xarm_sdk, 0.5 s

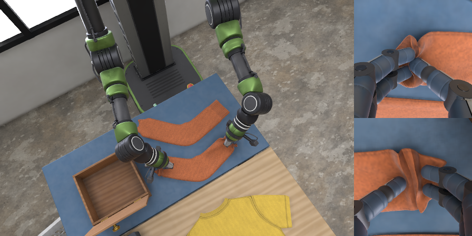R 660 -276 818, 0 0 -100, -62 -78 0, 17, tips 0 -16 146, 12 17 147, -12 18 147. L 715 15 847, 1 -5 -100, 28 -96 5, 0, tips 0 5 146, 12 -6 147, -12 -7 147. Base. Camera 912 -256 1882, -35 12 -93, 47 88 -7
right.set_servo_cartesian([660.0, -275.5, 818.2, -179.9, -0.2, -38.5])
right.set_gripper_position(113)
right.move_thumb(0.0, -16.4, 145.5)
right.move_index(11.5, 17.4, 146.7)
right.move_middle(-11.5, 17.7, 146.7)
left.set_servo_cartesian([714.7, 14.5, 847.4, 177.1, 0.0, 16.4])
left.set_gripper_position(0)
left.move_thumb(0.0, 4.5, 146.4)
left.move_index(11.5, -6.5, 147.4)
left.move_middle(-11.5, -7.2, 147.4)
base.move(0.0, 0.0, 0.0)

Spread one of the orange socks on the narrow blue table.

right.set_servo_cartesian([663.5, -270.1, 816.0, -180.0, -0.2, -38.5])
right.set_gripper_position(0)
right.move_thumb(0.0, -6.9, 145.4)
right.move_index(11.5, 8.4, 146.6)
right.move_middle(-11.5, 9.0, 146.6)
left.set_servo_cartesian([715.0, 14.4, 847.3, 177.1, 0.0, 16.4])
left.move_thumb(0.0, -11.2, 138.5)
left.move_index(11.5, 4.7, 142.2)
left.move_middle(-11.5, 5.9, 141.7)
